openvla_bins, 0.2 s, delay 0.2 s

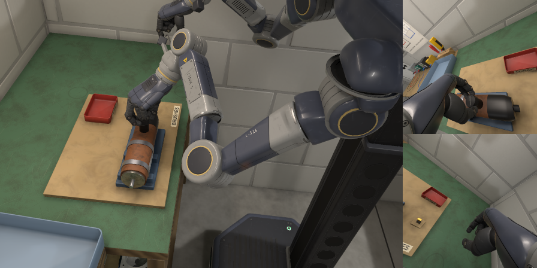R -101 -295 1192, -13 70 70, -98 -19 1, 6, tips 15 32 125, 16 62 125, 6 44 75, -10 40 66, -21 39 59. L -153 -44 1026, -8 71 70, 89 -26 36, 22, tips 15 -28 124, 24 -65 125, 5 -65 125, -10 -43 56, -22 -42 51. Base. Camera 1685, 8 -71 -70

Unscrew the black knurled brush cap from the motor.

128 128 128 128 128 128 16 128 128 128 128 128 128 128 128 128 128 128 128 128 128 128 128 129 128 122 189 185 83 129 131 128 128 125 128 128 126 128 128 128 128 128 128 128 128 128 128
